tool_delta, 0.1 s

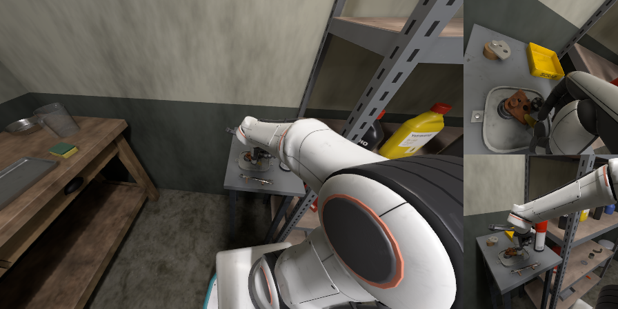R 135 563 528, 0 100 -1, 65 1 76, 0, tips 24 51 155, 26 79 157, 9 62 96, -14 57 86, -30 57 78. Base. Camera 616, 0 70 71, 100 0 0

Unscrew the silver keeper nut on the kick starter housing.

R499501497498501476500t500502499i501499500m500500501r500500501l501500500 B500500500
